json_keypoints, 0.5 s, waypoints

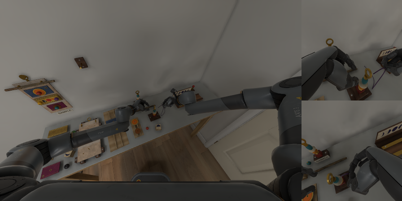R 575 -92 135, -15 69 -70, 88 -23 -41, 0, tips 18 39 108, 24 50 109, 6 44 65, -13 42 58. L 557 26 140, 14 -71 -69, -98 -19 -1, 9, tips 17 -29 124, 25 -64 125, 6 -43 75, -13 -40 67. Base. Head 0 50. Camera 127 0 729, 64 0 -77, 0 -100 0
{"right": {"points": [593.7, -174.9, 219.3, 566.7, -89.5, 138.9, 584.3, -94.0, 130.6], "thumb": [17.6, 38.9, 107.7], "index": [24.2, 50.4, 108.8], "middle": [5.6, 44.0, 65.4], "ring": [-13.4, 42.0, 57.9]}, "left": {"points": [540.7, 111.1, 222.9, 543.4, 23.7, 139.4, 571.4, 29.0, 139.6], "thumb": [16.6, -28.6, 123.6], "index": [25.0, -63.9, 125.0], "middle": [5.6, -43.4, 75.1], "ring": [-13.1, -40.3, 66.7]}, "base": [0.0, 0.0, 0.000], "head": [0.001, 0.871]}

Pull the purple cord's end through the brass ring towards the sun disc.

{"right": {"points": [595.1, -179.9, 223.0, 567.8, -94.6, 142.5, 585.5, -99.1, 134.2], "thumb": [17.8, 43.0, 105.9], "index": [24.2, 46.5, 106.3], "middle": [5.6, 44.0, 65.3], "ring": [-13.3, 42.0, 57.8]}, "left": {"points": [540.8, 111.2, 222.9, 543.4, 23.8, 139.4, 571.6, 29.2, 139.6], "thumb": [16.7, -28.6, 123.7], "index": [25.0, -64.6, 124.9], "middle": [5.6, -43.4, 75.2], "ring": [-13.1, -40.3, 67.1]}, "head": [0.002, 0.868]}
